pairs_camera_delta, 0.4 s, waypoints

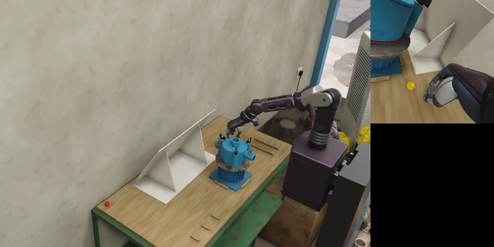R 235 73 1991, -4 84 54, -100 -3 -3, 11, tips 13 23 104, 13 56 105, 5 37 62, -8 34 55, -18 33 50. Base. Camera 1238, 5 -84 -54

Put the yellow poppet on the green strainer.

position x=-25 y=+45 z=-4 rotation rx=-0.1 ry=-2.1 rz=-1.3 grip=-1 thumb thumb_x=+1 thumb_y=+1 thumb_z=-1 index index_x=+0 index_y=+0 index_z=+0 ring ring_x=+0 ring_y=+0 ring_z=+0 little little_x=+0 little_y=+0 little_z=+0 | base forward=+0 left=+0 turn_left=+0.0
